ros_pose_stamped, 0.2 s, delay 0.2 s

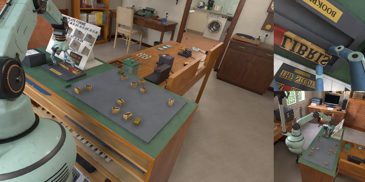R 388 -503 893, 0 0 -100, 100 0 0, 100, tips 0 -111 126, 27 15 147, -27 16 147. Base. Camera -586 164 1412, 43 -74 -51, -81 -57 14
pose: {position: {x: 0.3884, y: -0.5033, z: 0.8930}, orientation: {x: 0.709, y: 0.706, z: 0.001, w: 0.002}}
gripper: {position: 0.0999}
thumb: {thumb_x: 0.0000, thumb_y: -0.1114, thumb_z: 0.1262}
index: {index_x: 0.0270, index_y: 0.0155, index_z: 0.1465}
middle: {middle_x: -0.0272, middle_y: 0.0157, middle_z: 0.1468}
base: {forward: 0.0000, left: 0.0000, turn_left: 0.000}

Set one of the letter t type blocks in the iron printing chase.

pose: {position: {x: 0.3855, y: -0.5030, z: 0.9120}, orientation: {x: 0.708, y: 0.706, z: 0.001, w: 0.003}}
gripper: {position: 0.1004}
thumb: {thumb_x: 0.0000, thumb_y: -0.1113, thumb_z: 0.1262}
index: {index_x: 0.0273, index_y: 0.0155, index_z: 0.1464}
middle: {middle_x: -0.0274, middle_y: 0.0161, middle_z: 0.1465}
